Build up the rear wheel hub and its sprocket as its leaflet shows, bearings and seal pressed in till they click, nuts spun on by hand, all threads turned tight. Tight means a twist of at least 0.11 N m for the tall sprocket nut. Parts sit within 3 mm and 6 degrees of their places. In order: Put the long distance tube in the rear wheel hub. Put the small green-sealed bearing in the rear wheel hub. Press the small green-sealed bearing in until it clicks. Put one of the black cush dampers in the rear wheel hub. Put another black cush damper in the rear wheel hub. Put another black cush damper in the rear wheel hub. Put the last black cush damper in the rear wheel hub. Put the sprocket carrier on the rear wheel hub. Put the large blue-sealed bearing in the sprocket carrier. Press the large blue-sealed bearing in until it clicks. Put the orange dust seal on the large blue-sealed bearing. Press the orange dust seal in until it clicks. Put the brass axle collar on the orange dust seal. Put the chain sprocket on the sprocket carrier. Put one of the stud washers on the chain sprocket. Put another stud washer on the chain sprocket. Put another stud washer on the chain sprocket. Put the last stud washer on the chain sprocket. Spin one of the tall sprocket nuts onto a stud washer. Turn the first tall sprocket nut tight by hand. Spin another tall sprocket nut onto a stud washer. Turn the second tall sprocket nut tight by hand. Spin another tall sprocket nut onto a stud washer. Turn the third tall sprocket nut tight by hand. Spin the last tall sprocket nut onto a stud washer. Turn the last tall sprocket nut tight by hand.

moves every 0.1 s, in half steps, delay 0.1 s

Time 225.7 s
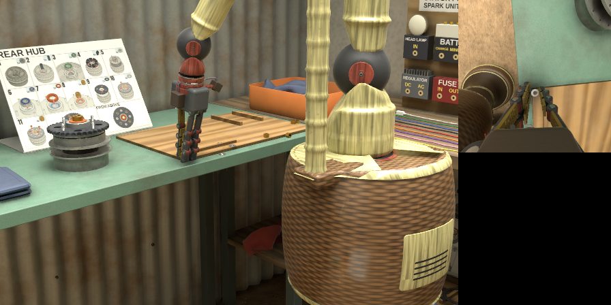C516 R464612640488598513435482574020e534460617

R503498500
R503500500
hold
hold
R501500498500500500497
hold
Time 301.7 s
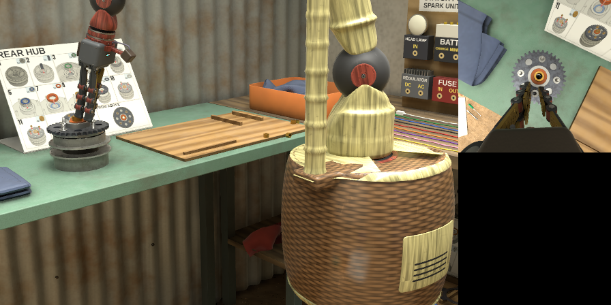C516 R408584632474596509532500595018e517465615

R510504498
hold
R501502498
R503500500
hold
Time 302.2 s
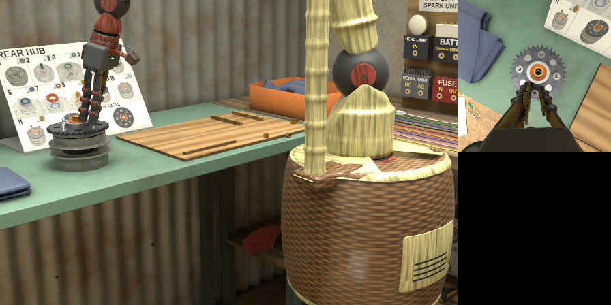C516 R409585631474596509532500595018e517465615

R503498500
R502498501
R499498502498500499500
R499498502498500493500
R500498500496500486500
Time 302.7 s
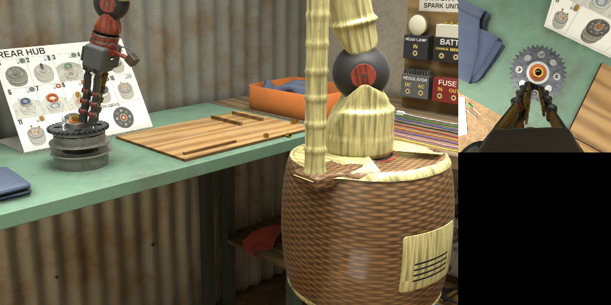C516 R409586632476597508532500595018e516466616

R500498500494500482500
R499498502492500478500
R499500502492500478500
R500500500492500478500
R500502500493500481500
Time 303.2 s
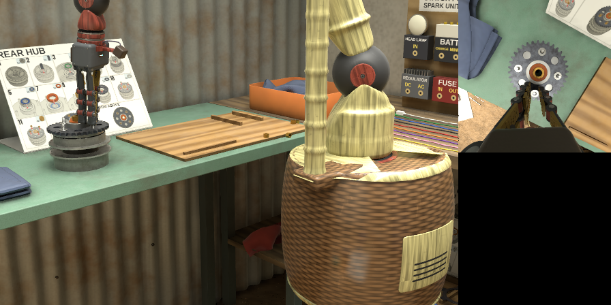C516 R408586632495600502532500595018e506471618

R502504501496500489500
R503504500
R504504501
R503504500500500500500
R503502500
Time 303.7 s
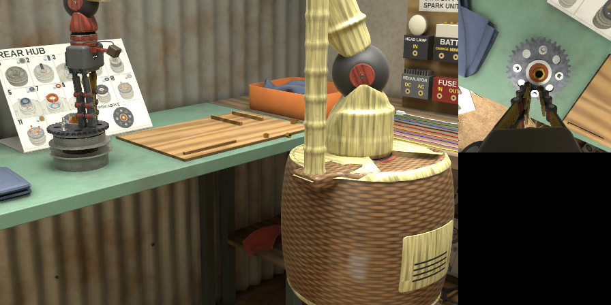C516 R408588632500600500532500595018e502474619

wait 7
R503496500500500500506
hold
hold
hold
hold
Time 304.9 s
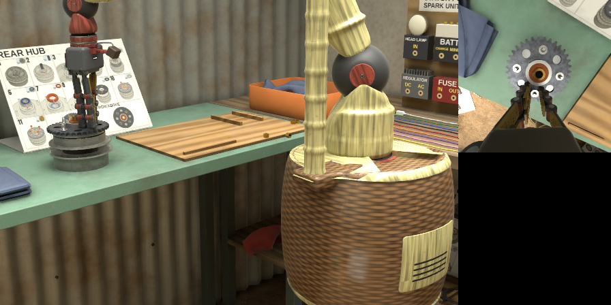C516 R408589632500600500532500595018e502474619

hold
hold
hold
R516466506502500501504
R536438517
R568432533
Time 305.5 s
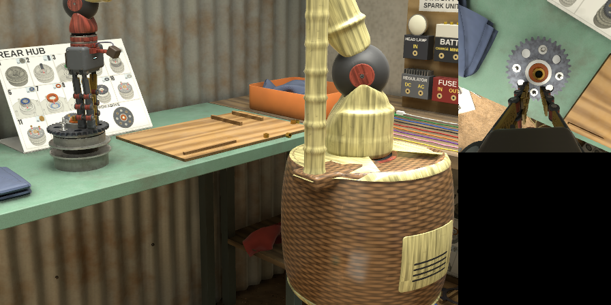C516 R408587632500600500532500595027e503473619

R597454549
R610476558
R615490559
R616498560500500497500
R618498562
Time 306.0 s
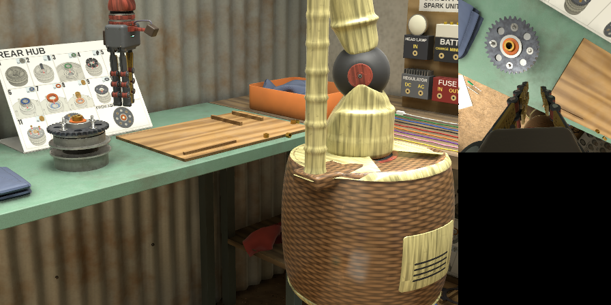C516 R432577644499600500532500595028e524461621

R618496562500498497500
R619496560
R618496562
R618498562
R618498562
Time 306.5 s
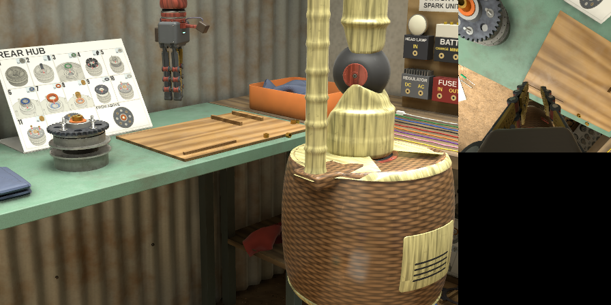C516 R462577660499600499531501595028e544455621

R618498562
R618498562
R618498562501498498500
R618500562
R616508560
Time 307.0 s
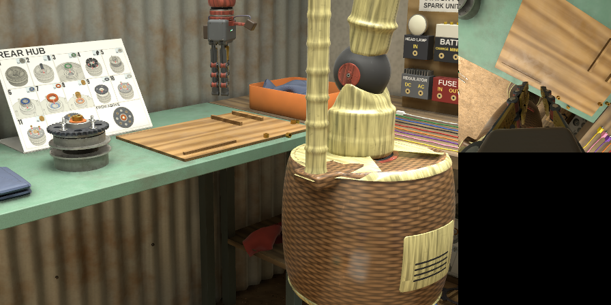C516 R495577677498600499530501595028e561452617

R606536554
R591566547
R566594534
R542606522e462518567
R522598511e462520565
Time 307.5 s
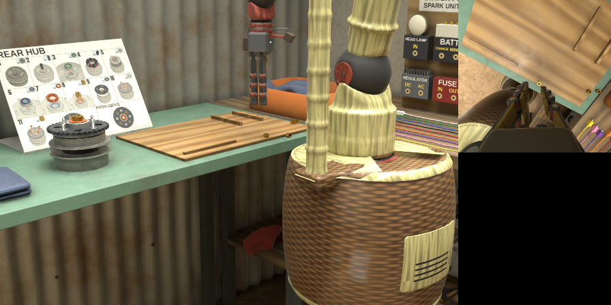C516 R517593689499600499530501595028e559455626

R512576505e467520553
R506542499e480514530
R504512498e493506512
Re497502503
hold
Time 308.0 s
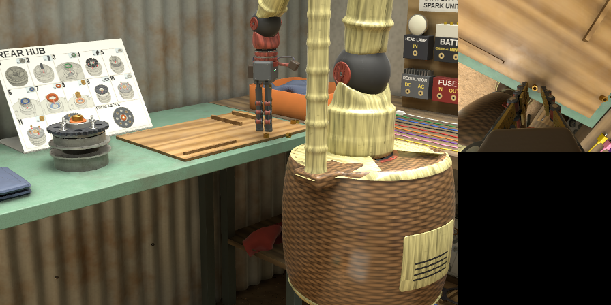C516 R519606690500600500530500595028e555458632

hold
hold
R500500500
R499500502
hold
